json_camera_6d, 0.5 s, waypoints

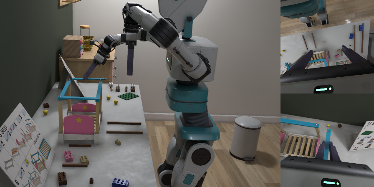R -323 -98 1804, -59 77 23, -7 -33 94, 19. L -48 -114 1392, -6 94 33, 3 33 -94, 128. Base. Camera 772, 6 -94 -33
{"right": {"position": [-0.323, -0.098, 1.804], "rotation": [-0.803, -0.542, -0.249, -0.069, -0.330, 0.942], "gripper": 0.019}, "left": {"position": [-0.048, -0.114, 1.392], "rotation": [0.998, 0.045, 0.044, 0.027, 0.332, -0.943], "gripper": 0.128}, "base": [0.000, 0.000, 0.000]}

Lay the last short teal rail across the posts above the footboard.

{"right": {"position": [-0.276, -0.142, 1.786], "rotation": [-0.816, -0.521, -0.250, -0.078, -0.328, 0.941], "gripper": 0.000}, "left": {"position": [-0.048, -0.114, 1.392], "rotation": [0.998, 0.045, 0.044, 0.027, 0.331, -0.943], "gripper": 0.128}, "base": [0.000, 0.000, 0.000]}
